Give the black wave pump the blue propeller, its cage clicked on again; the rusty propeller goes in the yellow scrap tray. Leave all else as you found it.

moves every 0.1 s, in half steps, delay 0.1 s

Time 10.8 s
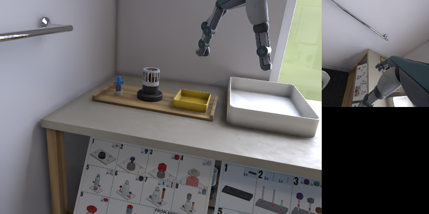C521 R531521362499600499428500570096t515488623i521606624m504606625e618463284

hold
B500500504
B500500515
B500500531
R500500498 B500500545
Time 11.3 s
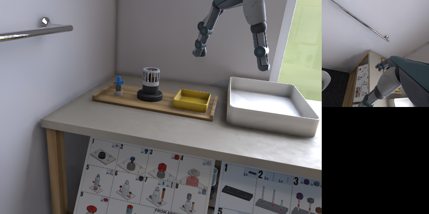C521 R527521357499600499425500566096t515488623i521606624m504606625e618463283

B500500556
R498500498 B500500564
B500500569
B500500571
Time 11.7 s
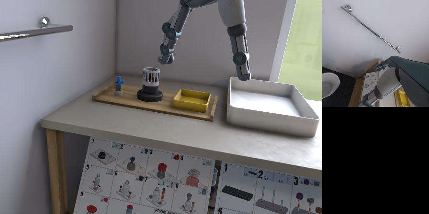C521 R512521335499600499414500551096t515488623i521606624m504606625e615463280

B500500569
B500500562
B500500553
B500500542
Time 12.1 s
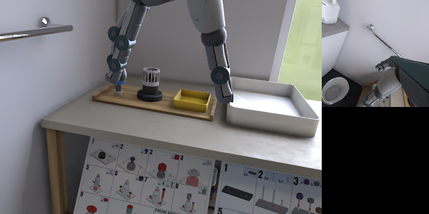C521 R501521310500600499406500534096t515488623i521606624m504606625e614463276

R500500502 B500500529
B500500514
R500500502 B505500498
B515500483
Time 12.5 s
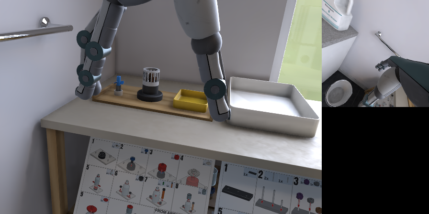C521 R499521304500600499404500529096t515488623i521606624m504606625e613463276

B529499469
R496502502 B542498457
R498502504 B551498448
B557497442
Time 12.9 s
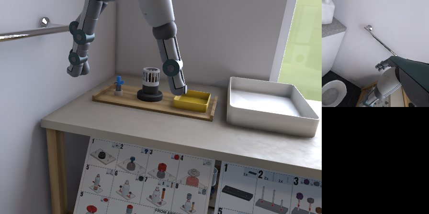C521 R488521326500600499408500540096t515488623i521606624m504606625e598463284

B560497438
B559497440
B555497444
B547497450
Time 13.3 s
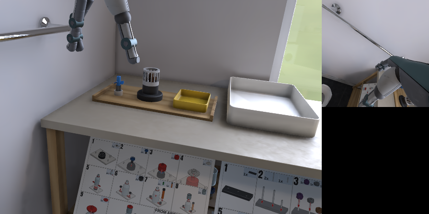C521 R477522362500600499418500557096t515488623i521606624m504606625e577463300

B537498462
B525499477
R502498498 B512499490
R502498496
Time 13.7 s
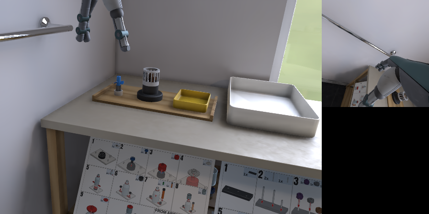C521 R474522379500600499422500563096t515488623i521606624m504606625e569463308

hold
hold
hold
hold
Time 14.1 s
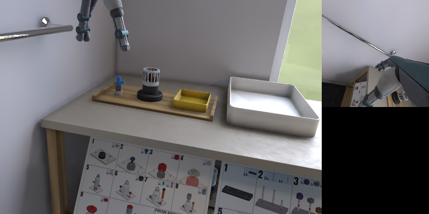C521 R475521378499600499422500563096t515488623i521606624m504606625e569463308

hold
hold
R505504516498506502500 B500500500
R512508533498514504500
R520512555496522506500
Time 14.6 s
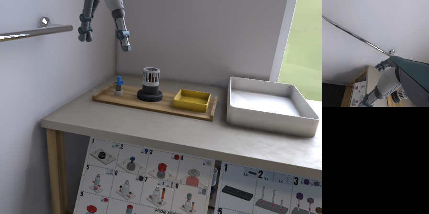C521 R476522381498600498426499567096t515488623i521606624m504606625e568463309

R525516570495528508500
R528518582495532510500
R532520588497534512500
R535520592497534512500
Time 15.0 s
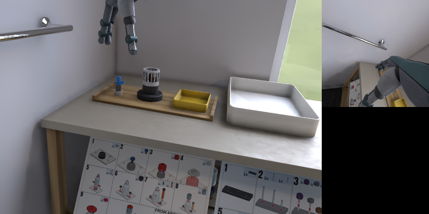C521 R481526398489599496444497583096t515488623i521606624m504606625e565464313

R535522592497534512500
R535522594497534512500
R537522598497534514500
R539522599497534514500
